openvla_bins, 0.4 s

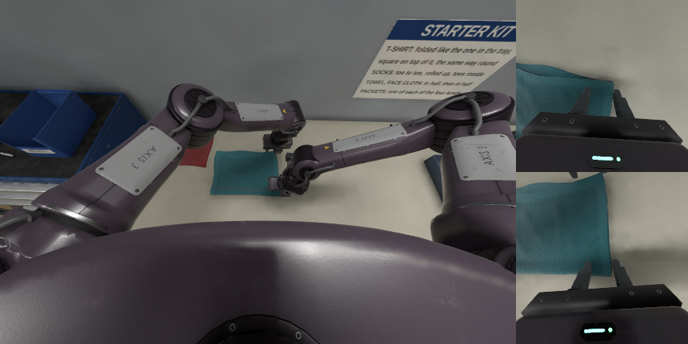R 83 53 700, -11 12 99, 99 0 11, 39. L 66 -101 775, -10 20 97, 99 -4 11, 42. Base. Head 0 63. Camera 712, 0 -45 -89

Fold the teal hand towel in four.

127 128 129 128 128 128 92 132 129 130 128 130 134 97 128 128 128 128 128
